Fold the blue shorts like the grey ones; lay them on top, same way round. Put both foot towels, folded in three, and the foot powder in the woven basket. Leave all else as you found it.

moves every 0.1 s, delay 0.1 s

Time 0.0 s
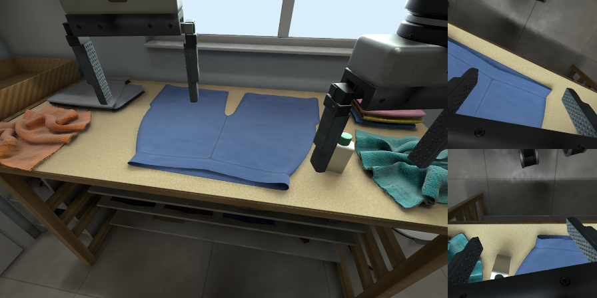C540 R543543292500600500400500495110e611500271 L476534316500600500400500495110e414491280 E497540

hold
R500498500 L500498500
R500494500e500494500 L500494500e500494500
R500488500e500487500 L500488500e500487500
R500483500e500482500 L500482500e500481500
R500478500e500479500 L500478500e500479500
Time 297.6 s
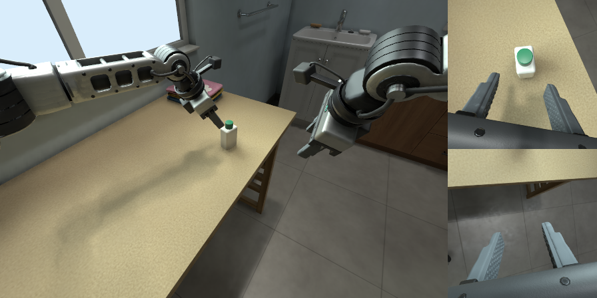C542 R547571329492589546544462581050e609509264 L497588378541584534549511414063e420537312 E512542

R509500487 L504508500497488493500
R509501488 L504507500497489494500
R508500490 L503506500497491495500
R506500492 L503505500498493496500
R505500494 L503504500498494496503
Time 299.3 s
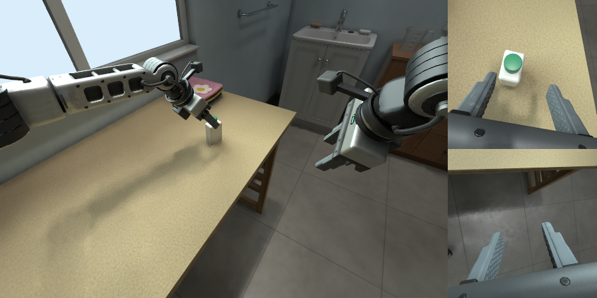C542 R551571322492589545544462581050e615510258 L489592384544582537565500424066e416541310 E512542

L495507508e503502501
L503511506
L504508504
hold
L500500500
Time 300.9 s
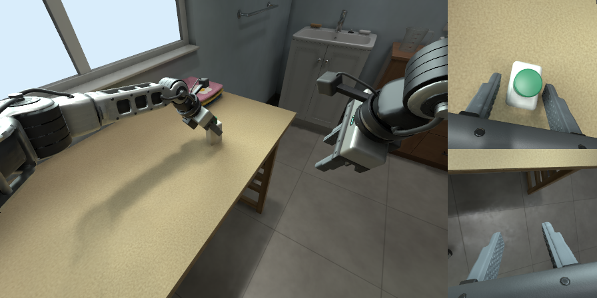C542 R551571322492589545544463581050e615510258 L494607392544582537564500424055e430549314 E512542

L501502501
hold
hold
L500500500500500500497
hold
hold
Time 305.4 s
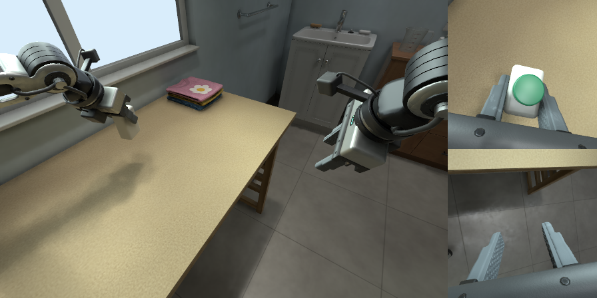C542 R551571322492589545544463581050e615510258 L437577363512582556598500479034e381533278 E512542

hold
hold
B500500501
B500500508
B500500521
L499500500 B500500536
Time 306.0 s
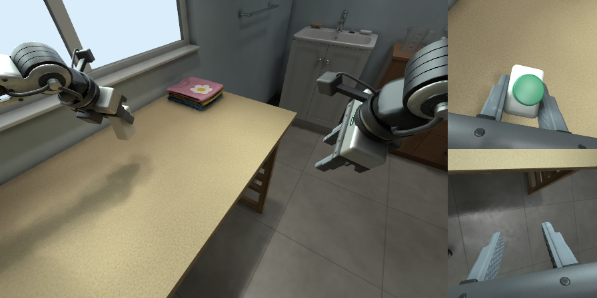C542 R551571322492589545544463581050e614510259 L436577363512582557598500480034e381533277 E512542

R499500500 L498500500 B500500549
L498500499500499500500 B500500560
R499500500 B500500568
B500500572
B500500573
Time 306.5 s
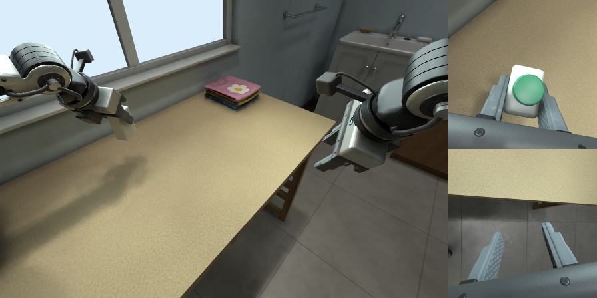C542 R551571322492589545544463581050e614510258 L436577363511582557598500481034e381533278 E512542

B500500570
R500500500 B500500564
B500500555
B500500544
R501500500 B500500530
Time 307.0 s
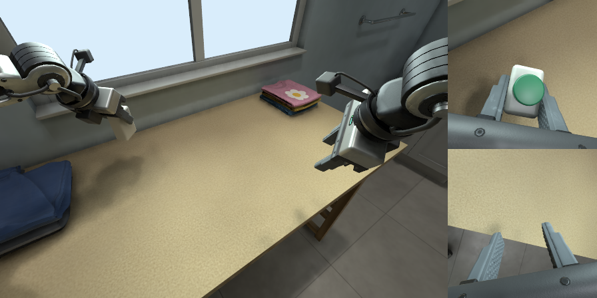C542 R551571323492589545544463581050e614510260 L436577363511582557598500481034e381533276 E512542

L501499501 B500500515
R502500499 L502499501
hold
hold
L500500500
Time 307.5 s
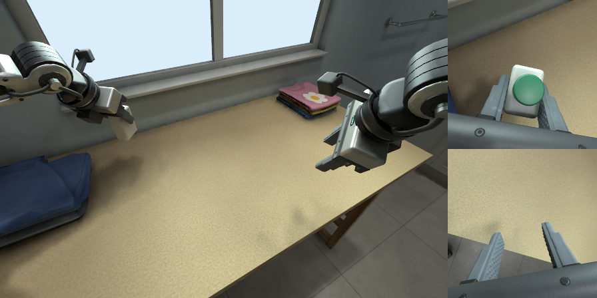C542 R551571322492589545544463581050e615510258 L436577363511582557598500481034e382533278 E512542

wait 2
E504500
E522498
E553494
E588489
E616486
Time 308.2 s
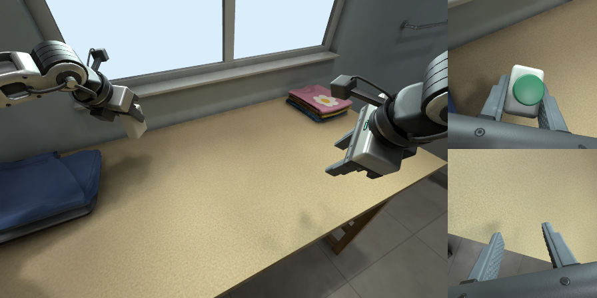C541 R562572315497589546554463575050e617510243 L453577370518582555595500469034e389534292 E519541

E630484
E629485
E612487
E580490
hold
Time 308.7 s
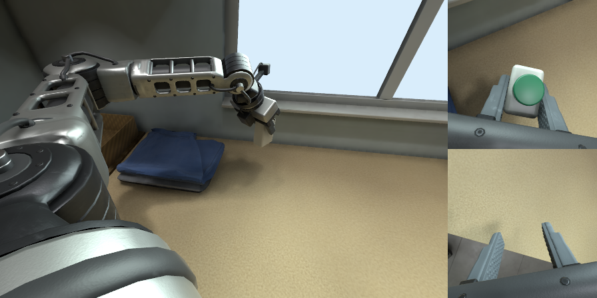C537 R602573260526589538588463528050e603512170 L547579369547582533557500418034e449535346 E556537

hold
hold
hold
hold
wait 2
L491500505500498500500
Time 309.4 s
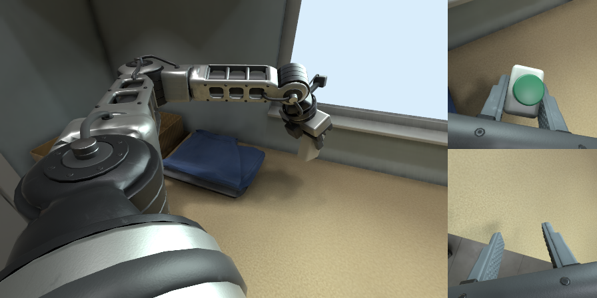C536 R605574249529589536591463518050e597512159 L562579363550582528548500413034e462536351 E562536

L481500510500495500500
L474499514500493500500
L472499516500492500500
L468500518500491500500
L465500519500490500500
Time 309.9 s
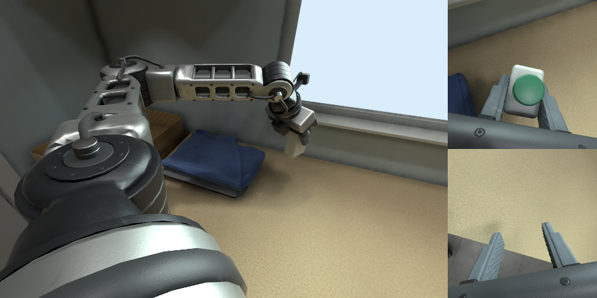C536 R605574249529589536591463518050e597512159 L549579371547582534559500419034e451536348 E562536

L462500521500489500500
L460500522500489500500
L458500523500489500500
L457500523500488501500
L456500524500488501500
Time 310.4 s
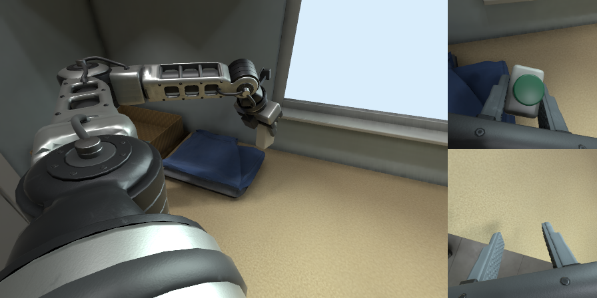C536 R605574249529589536591463518050e597512159 L530579382540582542573500432034e436535340 E562536

L455500524500488500500e477501484
L455500524500488500500e479503484
L456499524500488500500
L456500523500488500500
L457500522500489500500
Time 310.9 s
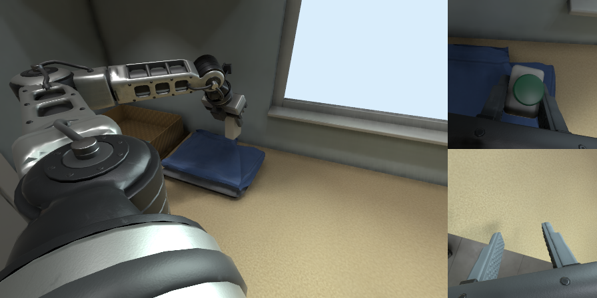C536 R605574249529589536591463518050e597512159 L506579395529582549586500450034e426535332 E562536

L459500521500490500500
L461500520500490500500
L461500518500491500500e490503490
L462500518500491500500
L461500519500491501500
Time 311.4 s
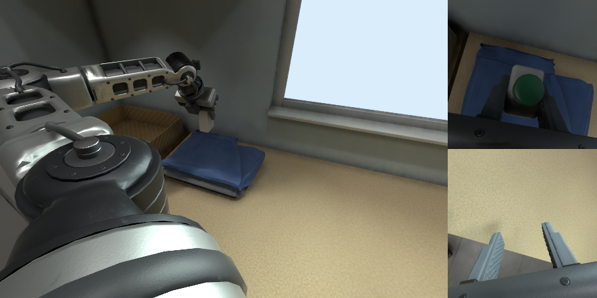C536 R605574249529589536591462518050e597512159 L484580406520582554594499466034e420535326 E562536

L460501519500491501500
L459501519501491500500
L458502519501491500500
L458502520500491500500e498503498
L459501520500491500500e500504500
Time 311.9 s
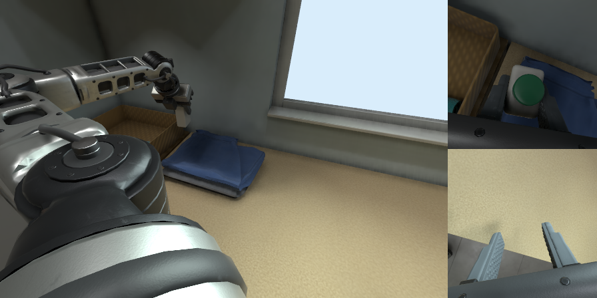C536 R605574249529589536591463518050e597512159 L460581417509582557599500484034e418535324 E562536

L460501519500492500500e501503502
L460502518500492500500
L462502517500492500500
L464502516500492501500
L467502515501493501500
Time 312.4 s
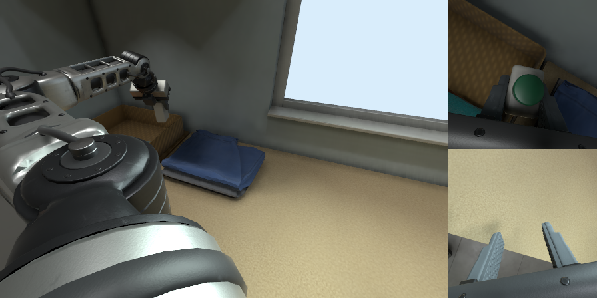C536 R605574249529589536591463518050e597512159 L441581426502582557600500497034e420535326 E562536

L469501514501494500500
L471501513500494500500
L475501512500495500500
L479501510500496500500
L483500507500496500500
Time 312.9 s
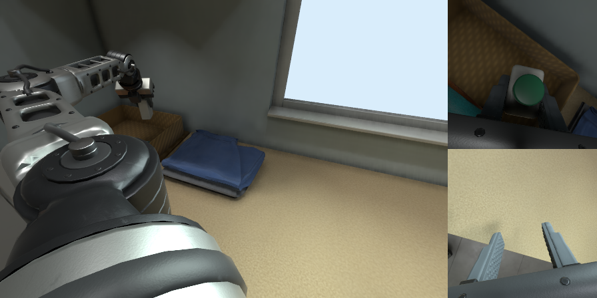C536 R605574249529589536591463518050e597512159 L426582433496582557600500508034e424536330 E562536

L490500504
hold
hold
hold
Re500500499 L500508500e500505500
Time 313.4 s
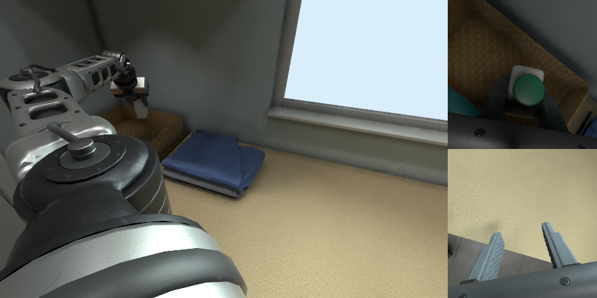C536 R605574249529589536591463518050e597512159 L422583435494582557599500510034e425536331 E562536

L500518500
L501525501
L501529501
L501530501
L500529500
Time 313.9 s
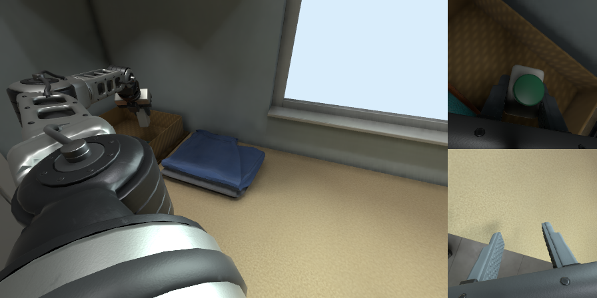C536 R605574249529589536591463518050e597512159 L422596435494582557599500510034e427539333 E562536

L500525500
L500519500
L500510500
hold
L500500500
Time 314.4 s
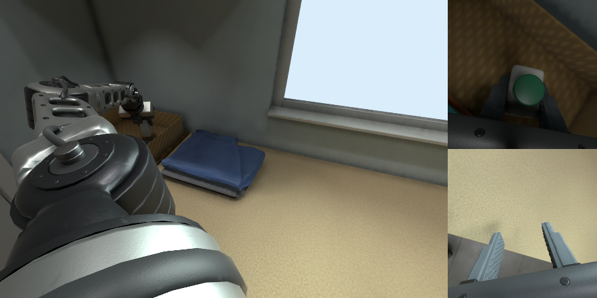C536 R605574249529589536591462518050e597512159 L422604435494582557599500510034e429540334 E562536

hold
hold
L500502500
L500505500
L501507500
L500508500
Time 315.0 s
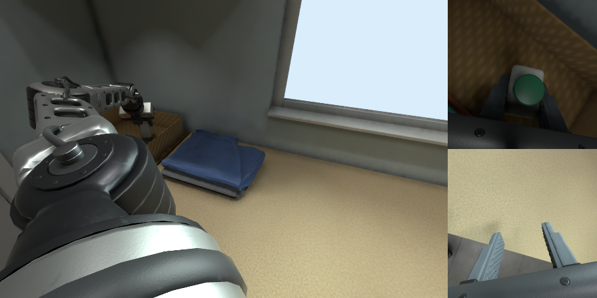C536 R605574249529589536591463518050e597512159 L422606435494582557599500510034e429541335 E562536

L500508500
L500507500e501506499
L500506500e501506500
L499506499
hold
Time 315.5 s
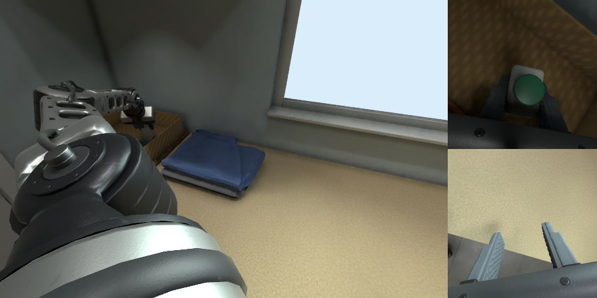C536 R605574249529589536591462518050e597512159 L422610435494582557599500510034e430543335 E562536

hold
hold
L500502500500500500531
hold
hold
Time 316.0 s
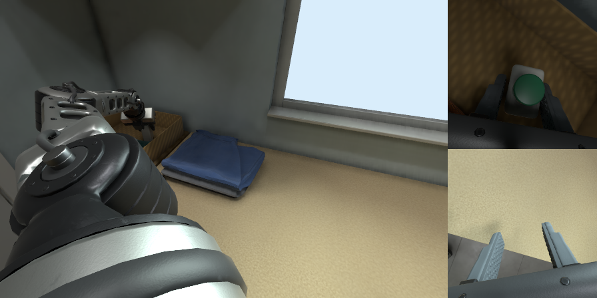C536 R605574249529589536591463518050e597512159 L422610435494582557599500510065e430543335 E562536

hold
hold
hold
L501495495
L501489491
L501483488
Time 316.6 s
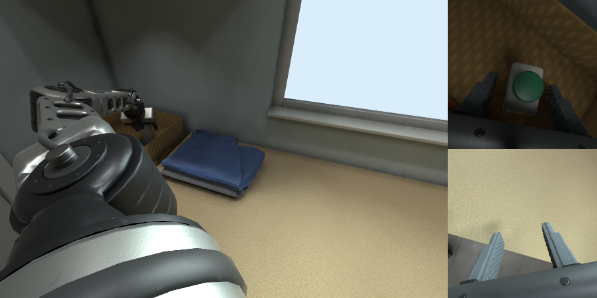C536 R605574249529589536591462518050e597512159 L423607433494582557599500510065e427542333 E562536

L501479486
L501476484
L502475483
L502474483
L502473483
